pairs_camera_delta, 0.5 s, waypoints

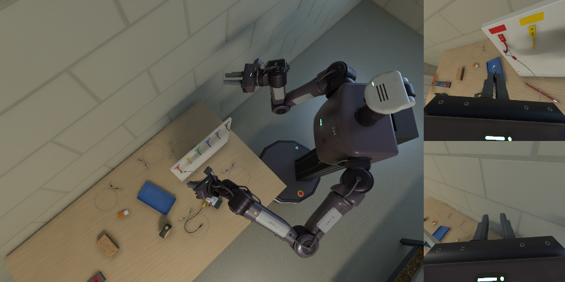R 66 -265 1013, -92 -8 39, 20 -94 28, 22. L -92 190 1045, -75 2 66, 58 -44 68, 5. Base. Camera 2186, -1 -29 -96

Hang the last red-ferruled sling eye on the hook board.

R: position x=+0 y=+0 z=+0 | L: position x=-9 y=-27 z=+4 rotation rx=+3.3 ry=+3.5 rz=-0.5 grip=-5 | base forward=+0 left=+0 turn_left=+0.0
